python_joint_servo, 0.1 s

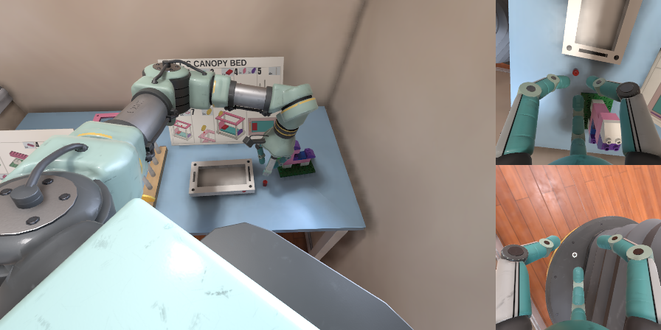R joints -9 15 -50 30 -142 49 95, -93 -237 426, -54 12 -83, 22 97 -1, 60, tips 0 -38 147, 33 19 147, -33 19 147. L joints 71 37 -87 98 -144 117 102, 462 222 889, -13 16 -98, 20 97 14, 28, tips 0 22 147, 19 -11 146, -19 -11 147. Torso joints 433. Base. Head 34 54. Camera 85 40 1459, 49 33 -81, 56 -83 0
right.servo_j([-0.159, 0.253, -0.873, 0.531, -2.482, 0.862, 1.651])
right.gripper.move(0.060)
right.move_thumb(0.000, -0.038, 0.147)
right.move_index(0.033, 0.019, 0.147)
right.move_middle(-0.033, 0.019, 0.147)
left.servo_j([1.243, 0.647, -1.522, 1.718, -2.507, 2.050, 1.772])
left.gripper.move(0.028)
left.move_thumb(0.000, 0.022, 0.147)
left.move_index(0.019, -0.011, 0.146)
left.move_middle(-0.019, -0.011, 0.147)
torso.move(0.433)
base.move(0.000, 0.000, 0.000)
head.move(0.593, 0.940)

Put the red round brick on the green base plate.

right.servo_j([-0.160, 0.253, -0.872, 0.531, -2.482, 0.861, 1.651])
left.servo_j([1.200, 0.592, -1.598, 1.626, -2.508, 1.968, 1.600])
left.move_index(0.019, -0.011, 0.147)
